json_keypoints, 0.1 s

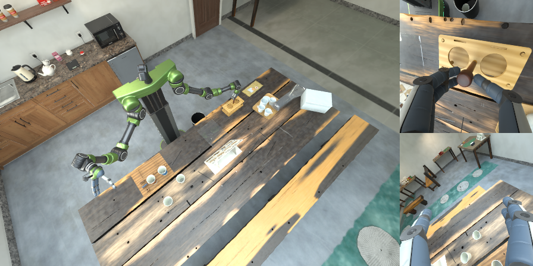R 578 -655 826, 84 -20 -51, -42 -83 -37, 126, tips 0 -75 146, 12 74 147, -12 74 147. L 285 829 204, 2 -28 -96, -5 96 -28, 24, tips 0 21 144, 12 -19 145, -12 -21 146. Base. Camera 1106 -255 1850, -39 25 -89, 63 77 -6
{"right": {"points": [478.0, -631.6, 887.0, 609.1, -594.9, 852.6, 547.5, -715.9, 798.7], "thumb": [0.0, -74.9, 145.6], "index": [11.5, 73.7, 146.7], "middle": [-11.5, 73.7, 146.7]}, "left": {"points": [283.5, 862.3, 319.5, 284.2, 850.1, 198.0, 286.6, 807.7, 210.4], "thumb": [0.0, 21.3, 143.5], "index": [11.5, -19.1, 145.3], "middle": [-11.5, -20.9, 146.5]}, "base": [0.0, 0.0, 0.000]}

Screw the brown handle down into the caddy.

{"right": {"points": [478.2, -631.8, 886.9, 609.4, -595.1, 852.4, 547.7, -716.0, 798.4], "thumb": [0.0, -74.8, 145.6], "index": [11.5, 73.6, 146.8], "middle": [-11.5, 73.6, 146.8]}, "left": {"points": [277.0, 861.2, 323.8, 279.6, 849.0, 202.5, 288.5, 808.0, 214.6], "thumb": [0.0, 20.8, 143.4], "index": [11.5, -18.1, 145.5], "middle": [-11.5, -20.8, 146.3]}, "base": [-0.1, 0.1, 0.000]}
